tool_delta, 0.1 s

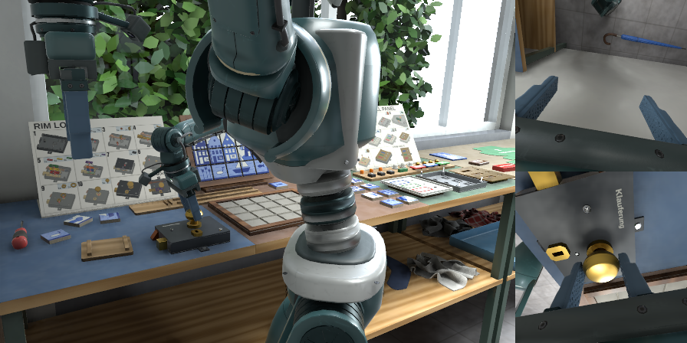R -163 381 1046, 25 95 17, -52 -1 85, 46. L -217 93 507, 1 100 0, 43 0 -90, 110. Base. Camera 452, 0 25 97, 100 -2 0

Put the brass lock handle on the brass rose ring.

R500500501500500500515 L500500500
